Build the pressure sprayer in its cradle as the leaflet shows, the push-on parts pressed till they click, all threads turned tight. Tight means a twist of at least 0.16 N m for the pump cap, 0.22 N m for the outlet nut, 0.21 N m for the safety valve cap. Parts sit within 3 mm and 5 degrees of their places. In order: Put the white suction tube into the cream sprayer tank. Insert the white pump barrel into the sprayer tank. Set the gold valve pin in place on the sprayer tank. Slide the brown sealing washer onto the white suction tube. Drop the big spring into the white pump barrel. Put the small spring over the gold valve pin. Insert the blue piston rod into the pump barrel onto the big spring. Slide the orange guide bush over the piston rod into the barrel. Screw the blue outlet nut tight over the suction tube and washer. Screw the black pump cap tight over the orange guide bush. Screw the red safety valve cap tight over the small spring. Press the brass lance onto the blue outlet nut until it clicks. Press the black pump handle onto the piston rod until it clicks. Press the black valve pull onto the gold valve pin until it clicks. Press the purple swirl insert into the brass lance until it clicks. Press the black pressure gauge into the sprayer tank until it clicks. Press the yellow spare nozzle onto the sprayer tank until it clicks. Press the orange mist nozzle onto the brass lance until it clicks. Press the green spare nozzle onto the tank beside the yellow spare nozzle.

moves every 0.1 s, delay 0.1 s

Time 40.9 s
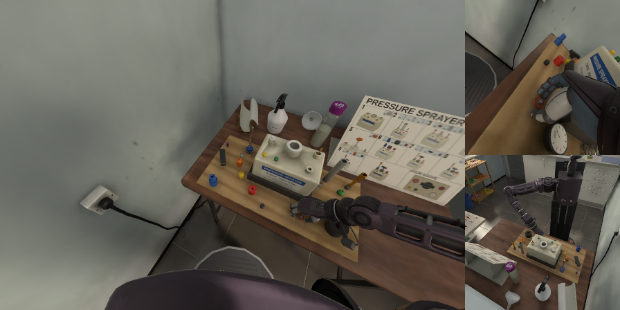C553 R553643288500600500413500549030t513518604i520561605m505560605r491533555l482533550e610559240

Rt500504500i500494500m500495500
Rt500504500i500494500m500495500
Rt500504500i500494500m500495500
Rt500502500i500494500m500494500
Ri500498499m500499499
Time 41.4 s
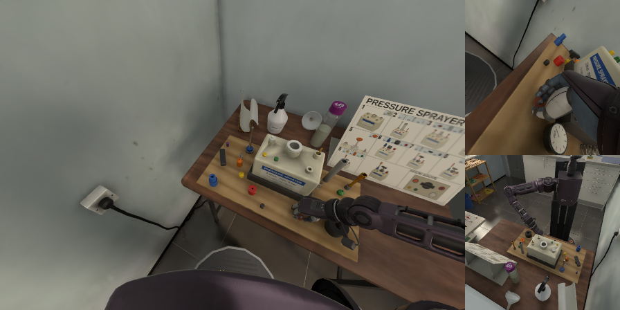C553 R554642288500600500413500549018t513523605i520553606m505553606r491533555l482533550e610559240

Rt500507498i499498499m500498498r500500499l501500499
Rt501511497i499497499m500497498r501500497l501500498
R499498500i499497499
R499489500i499495498m500494498l501500498
R499478500r500500498l501500498
